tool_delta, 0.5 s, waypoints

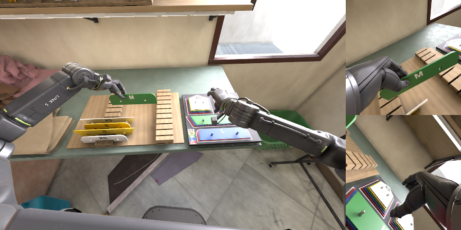R 177 435 422, 0 89 46, -26 -44 86, 69, tips 12 -1 105, 18 80 106, 3 80 106, -11 81 103, -23 78 90. L -224 428 455, 39 91 -12, -6 -10 -99, 0, tips 12 -32 104, 20 -44 106, 5 -44 105, -8 -34 48, -18 -34 43. Base. Head 4 51. Camera 582, 0 78 63, 100 0 0

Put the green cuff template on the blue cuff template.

R551524467459482484499i500500500m500500500r500500500l500502499 L632481531491527501500t502484493i497510496m499508496r499498498l500499499 B500500500 E501500
